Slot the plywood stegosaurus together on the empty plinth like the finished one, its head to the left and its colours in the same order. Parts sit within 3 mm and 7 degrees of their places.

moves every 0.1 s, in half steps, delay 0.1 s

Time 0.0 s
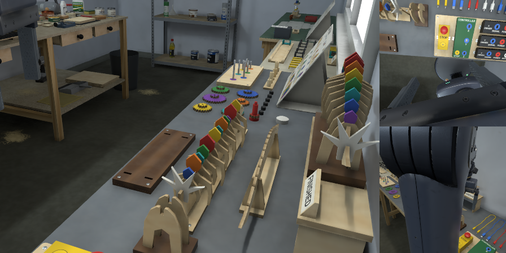C525 R443543362500600500502500400110e362468347

hold
R499500499 B500502499
B502509496
B503518491
B505527487
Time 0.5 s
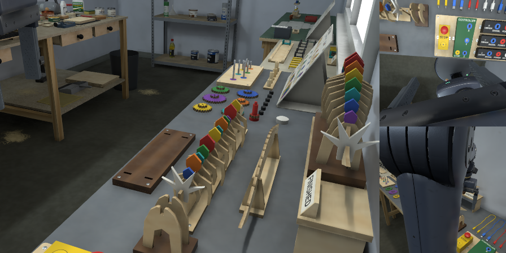C525 R444543363500600500501500400110e362468349

B506535484
B508543480
B510549476
B511554474
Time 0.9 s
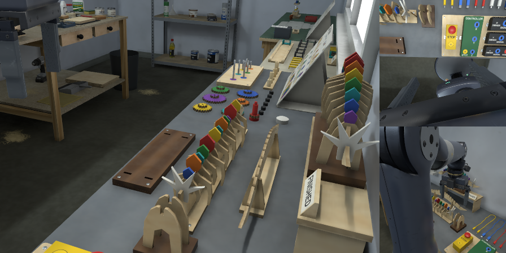C525 R447543375500600500495500400110e365468363

B512559472
B512563470
B513566468
B514567467
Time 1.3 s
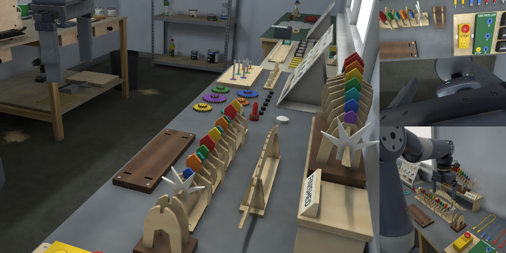C525 R455543392500600500486500401110e371468386

B514566468
B513566468
B512564469
B512561470
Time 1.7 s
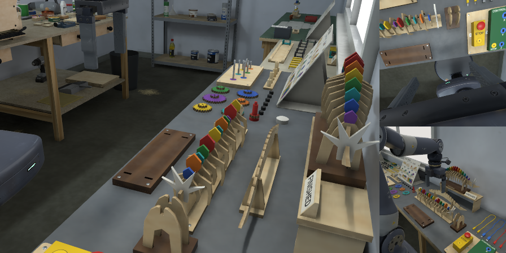C525 R465543411500600500477500403110e382468413

B512557472
B510550476
B508544479
B507537482
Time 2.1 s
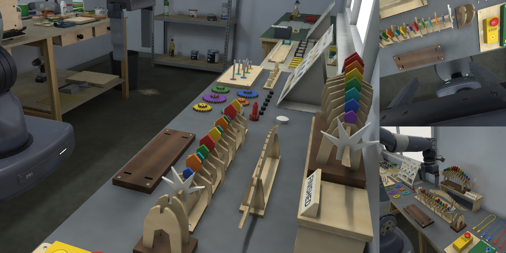C525 R475543425500600500469500405110e392468435

B506529486
B504522490
B502513494
hold
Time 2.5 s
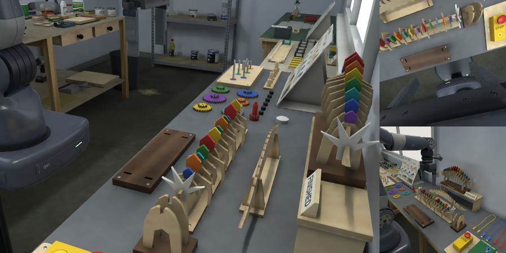C525 R480543431500600500465500406110e399468446

hold
hold
hold
R504510484500500500460
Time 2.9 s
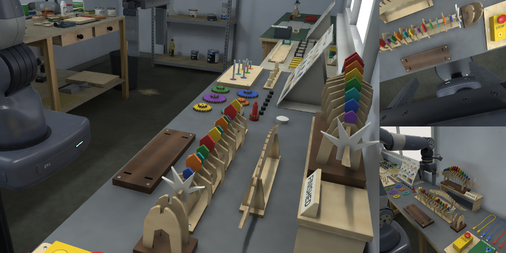C525 R480543431500600500465500406110e399468447

R508522464500500500460
R514534446500500500460
R519544431500500500460
R522550423500500500460
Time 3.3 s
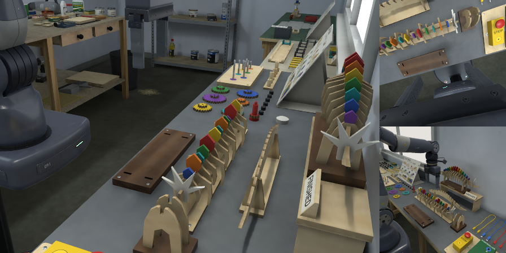C525 R483549423500600500465500406087e404469446

R522550420500500500460
R520552418499500499460
R522552420499500499460
R522552423499500499461
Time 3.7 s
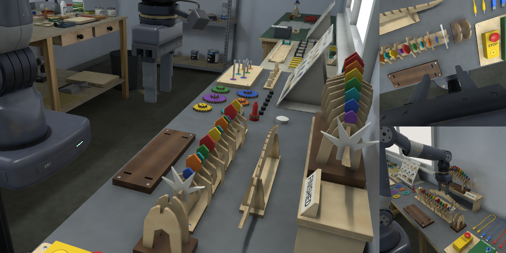C525 R488561405500600501465501406051e416471439

R520556421
R518562427
R518566433
R515570448
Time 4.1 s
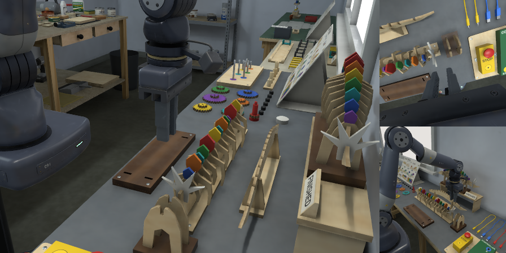C525 R493574389500600500465501406016e427475429

R510566466
R505552480
R501536493
R499518499
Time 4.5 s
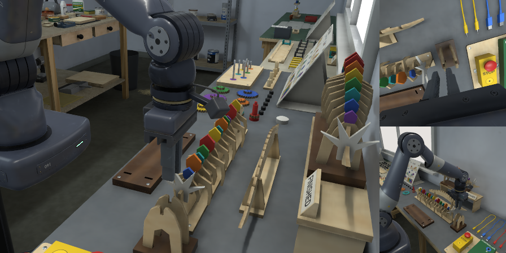C525 R495587382500600500465500406016e436481421

R499504501500500500500
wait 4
R497498500
hold
R497498500
hold
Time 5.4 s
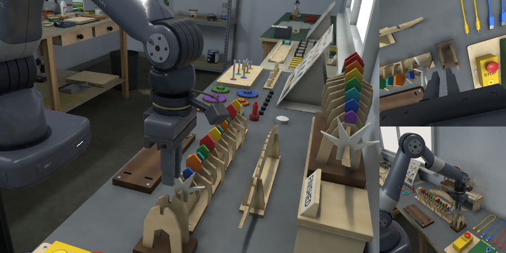C525 R495588382500600500465500406016e437482420

hold
R497520500
R496542499
R497554497
R499552499
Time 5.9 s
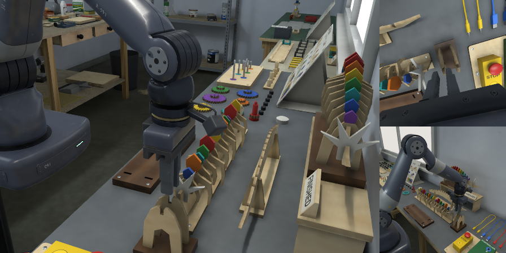C525 R494594382500600500465500406016e439483419

R500544500
R499532501
R497514500
hold
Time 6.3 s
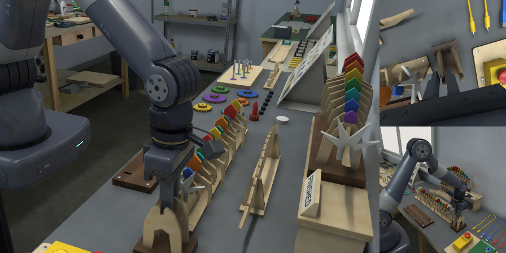C525 R495603382500600500465500406016e443487416

hold
R500498500500500500484
hold
R499500501
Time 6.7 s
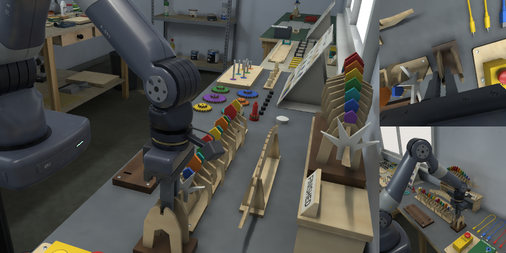C525 R495603381500600500465500406008e443487416

hold
hold
hold
R497478500
R497452500
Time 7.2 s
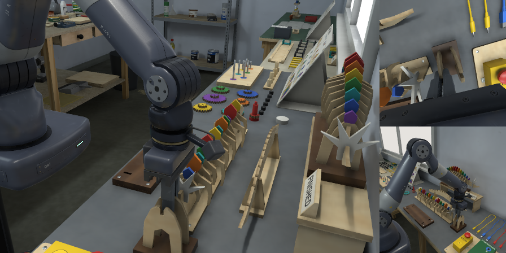C525 R495603381500600500465500406006e443487416

R496422504
R495404512
R491398524499500501500
R486402536496500502500
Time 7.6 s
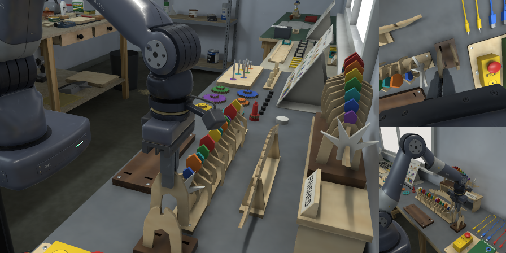C525 R494588383500600500465500406006e436481421

R479416556496500502500
R471436574494500503500
R466462588494500503500
R464484597494500503500
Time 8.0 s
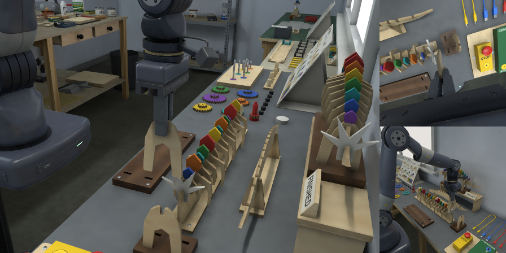C525 R490570394499600496465496406006e424473433

R462504598493500502500
R465518595493500502500
R465532592494500503500
R466544588494500503500
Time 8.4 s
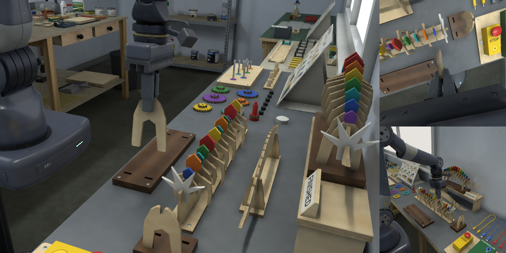C525 R482570416498600490465490407006e413470443

R471558579494500503500
R475572566494500503500
R482584546
R491584527
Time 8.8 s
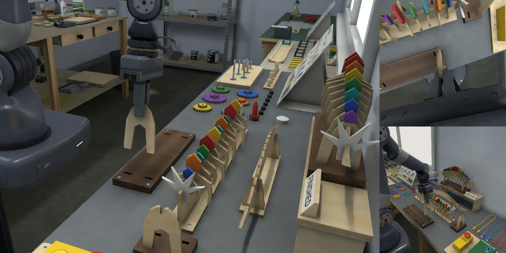C525 R475582433495599485465484408006e414470446

R496568513
R497542503
R497520500
R499506499
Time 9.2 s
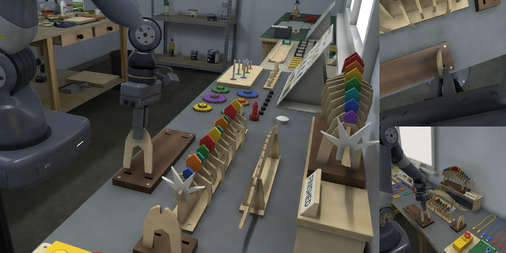C525 R474597437495599485465484408006e425473447

hold
hold
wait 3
R501498499
hold
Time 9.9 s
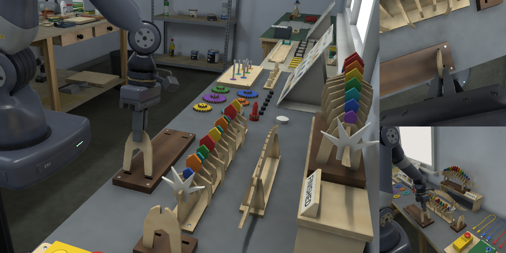C525 R474598437495599485465484408006e426473447

hold
R499500499
hold
R499502499
R499506499
R499510499
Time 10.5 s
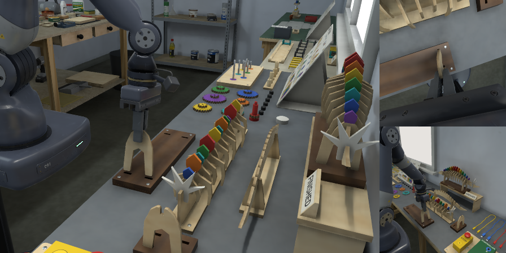C525 R474598437495599485465484408006e426473447

R497510500
R497508500
R499504501
R500502503
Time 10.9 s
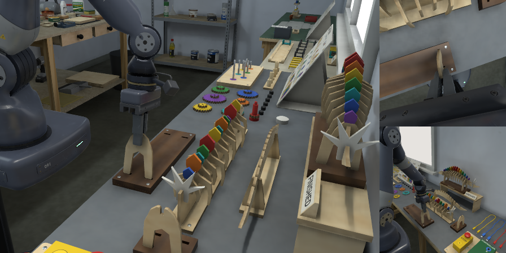C525 R474600437495599485465484408006e428474447

R501502501501500499500
R500502500504500498500
R497502497507500498500
R497504494510500495500
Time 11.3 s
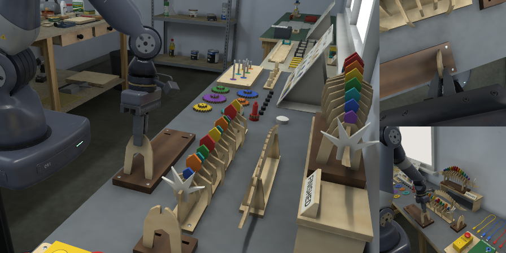C525 R474601437495599486465485407006e429474447

R495504493511500497500
R497504494511500497500
R497504494510500495500
R497504492510500495500
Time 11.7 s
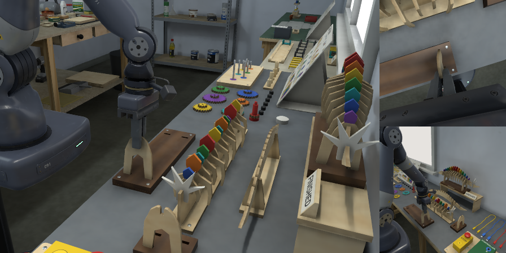C525 R473602436497600493465492407006e428473444

R497504492508500497500
R497506494507500498500
R498506496504500498500
hold
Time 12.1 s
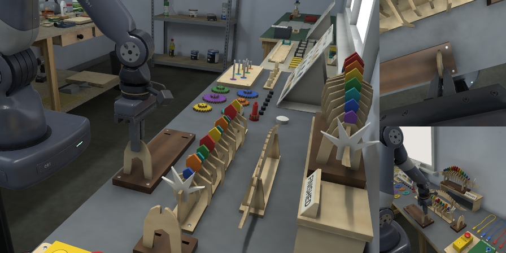C525 R473603435500600499465499406006e428474442

R499500499
hold
hold
R499500499500500500510
R499500499500500500509
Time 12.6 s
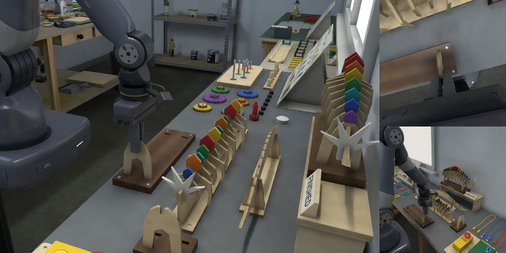C525 R473603434500600500465500406006e428474442

hold
hold
R499490499
R499470499
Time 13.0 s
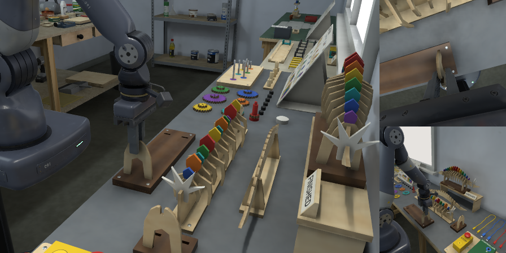C525 R473603434500600500465500406015e428474442

R500448500
R500428500
R502428486
R509448460
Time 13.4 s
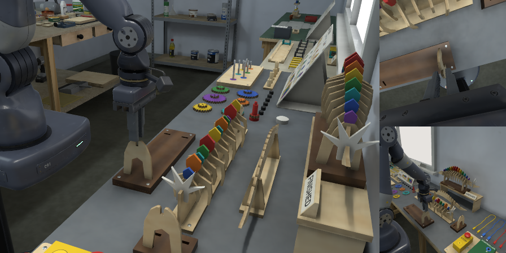C525 R473593434500600500465500406015e418471444

R519472431
R526492412
R529504402
R529508400
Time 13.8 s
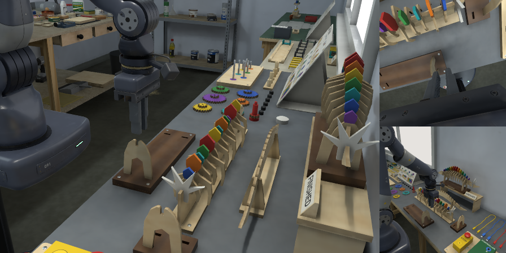C525 R477585421500600500465500406015e417471441

R529508397
R529508400
R529508400
R529508400
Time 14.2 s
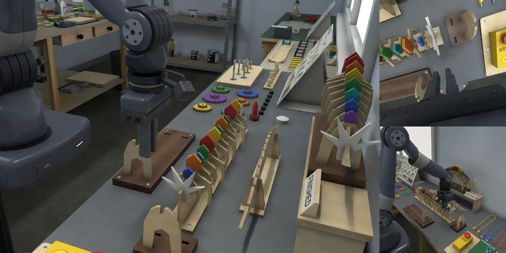C525 R484587399500600501465501406015e427475431

R528508404
R524506414
R517510434
R510518463
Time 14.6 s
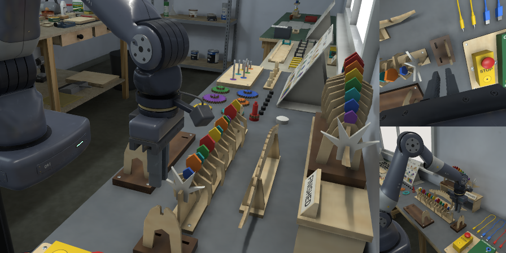C525 R490589378500600501465501406015e435481419

R504518487
R501508496
hold
hold
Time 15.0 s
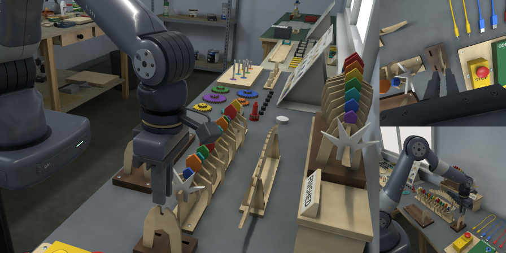C525 R492592373500600500465500406015e438484415

hold
R499500501
hold
R497500503
R497500503
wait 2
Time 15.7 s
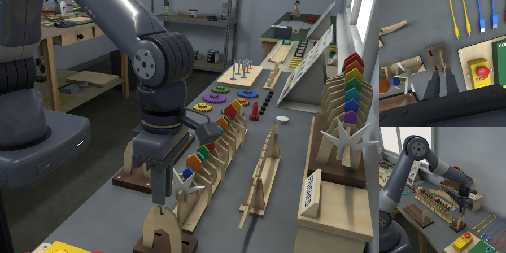C525 R492592373500600500465500406015e438484416

R499514501
R499530501
R500540500
R500540500
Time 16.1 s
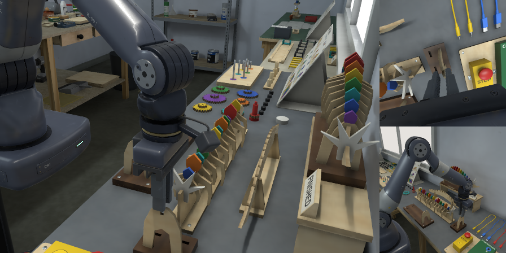C525 R492597373500600500465500406015e439485415

R497534500
R497522500
R499510501
hold
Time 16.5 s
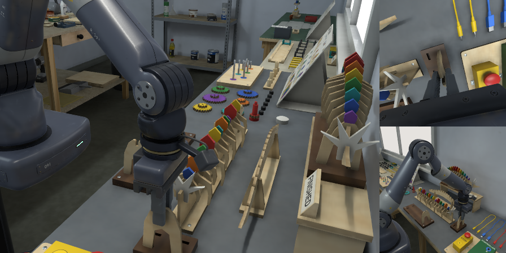C525 R492603373500600500465500406015e442488412

hold
R499498499500500500485
hold
hold
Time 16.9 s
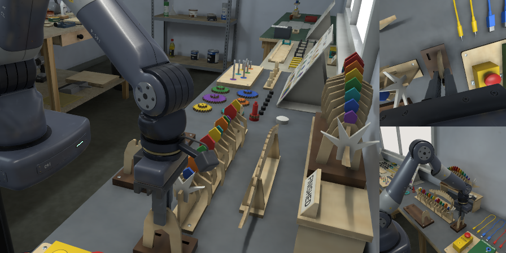C525 R492603373500600500465500406006e442488412

hold
hold
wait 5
R499474499
R499448501
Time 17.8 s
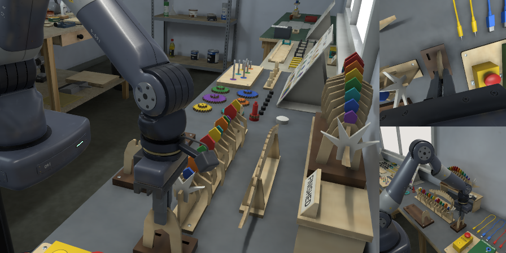C525 R492603373500600500465500406006e442488412

R498420509
R498404520
R499398537
R501408555
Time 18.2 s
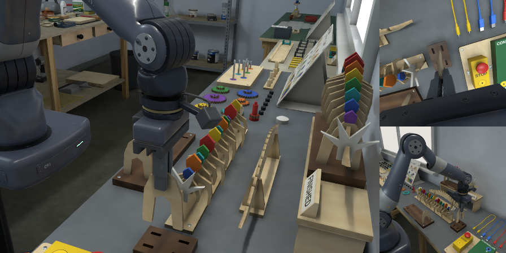C525 R492585376500600500465500406006e435482418

R501424576497500500500
R501442591496500502500
R502458602496500502500
R502476605497500503500
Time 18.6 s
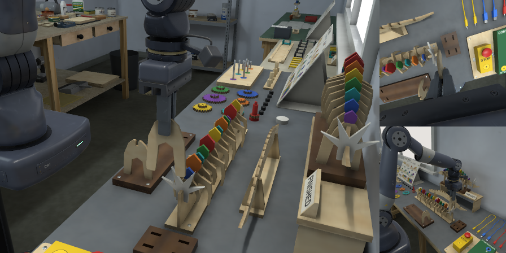C525 R492569394500600497465497406006e426475430

R504488609499500501500
R504498609497500500500
R502506610496500502500
R502512610
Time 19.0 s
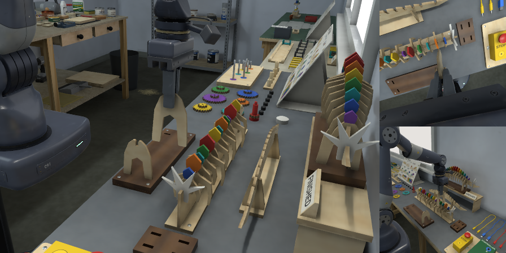C525 R493567418499600494465494407006e421472440

R502516607499500501500
R502518605497500500500
R504520609496500502500
R504520609
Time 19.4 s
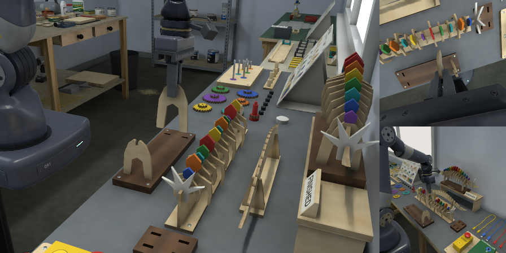C525 R493571442497600491465491407006e421471446

R504520606499500501500
R504522606497500500500
R504524606496500502500
R502530605
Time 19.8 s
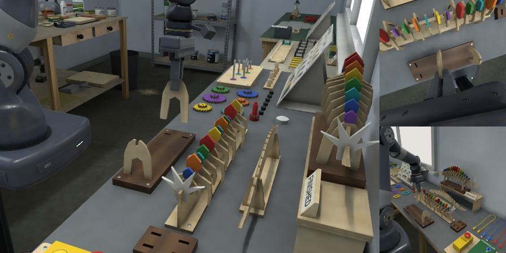C525 R494576466496599488465487407006e426473454

R502540602499500501500
R503550592499500501500
R504566576499500501500
R503574557
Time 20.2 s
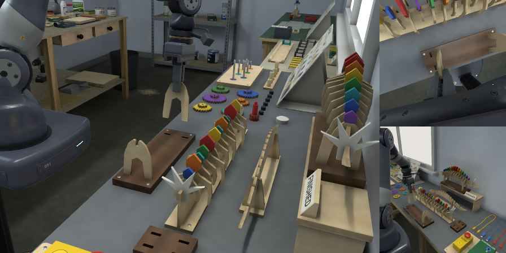C525 R495586487495599485465484408006e434478464

R500562530
R499542510
R499524499
R500506497
